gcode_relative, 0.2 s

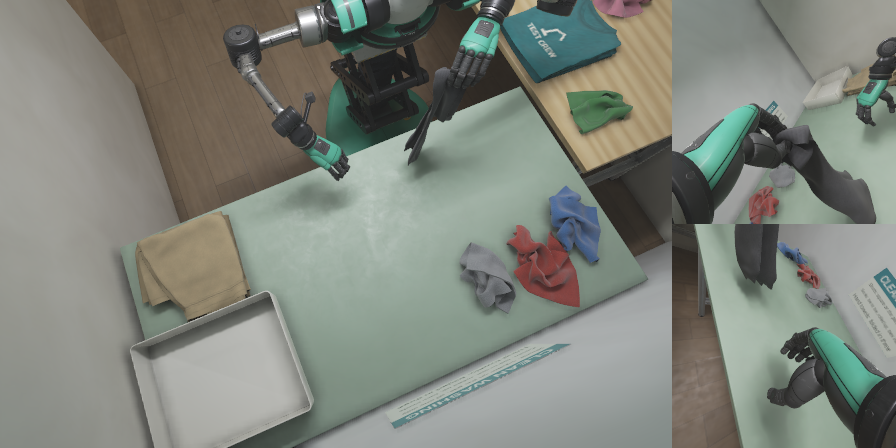R 458 -408 122, -1 0 -100, 71 70 0, 60, tips 15 9 124, 21 84 126, 4 84 125, -12 85 122, -27 87 109. L 496 -90 385, 31 -37 -88, -56 67 -48, 0, tips 17 -48 120, 21 -63 126, 4 -61 125, -12 -54 122, -27 -56 109. Base. Camera 944 -578 1206, -27 10 -96, 40 92 -2

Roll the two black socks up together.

T1 G91 G1 X0.0 Y0.0 Z0.0 A0.0 B0.0 C0.0 S60.0
T2 G91 G1 X-4.3 Y-3.5 Z0.0
